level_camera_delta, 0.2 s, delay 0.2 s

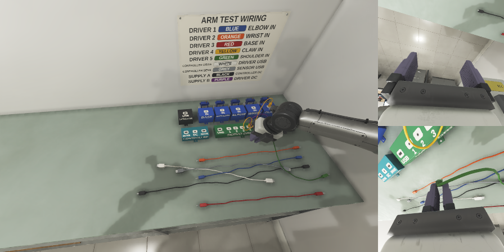R 280 524 350, -21 96 17, 94 25 -24, 11. L -386 254 10, 0 100 0, 98 0 17, 94. Base. Head -10 52. Camera 1473, 0 79 62, 100 0 0

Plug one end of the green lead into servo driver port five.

R553502570536469472489 L500501500 B500500500 E500500
